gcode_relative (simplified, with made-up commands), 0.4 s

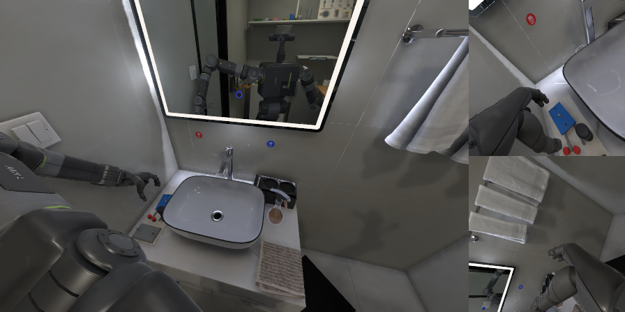R 385 -361 1127, 41 91 9, 85 -35 -38, 96, tips 15 -12 123, 21 106 124, 4 106 125, -13 107 122, -28 104 102. L 239 657 873, 4 -8 -100, -93 -37 0, 75, tips 15 -2 124, 23 -92 125, 6 -92 125, -10 -40 66, -21 -39 60. Base. Head 35 36. Camera 67 52 1440, 65 47 -60, 58 -82 -1

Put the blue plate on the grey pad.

T2 G91 G1 X32.6 Y10.0 Z-3.3 A3.6 B-0.1 C4.8 S75.0
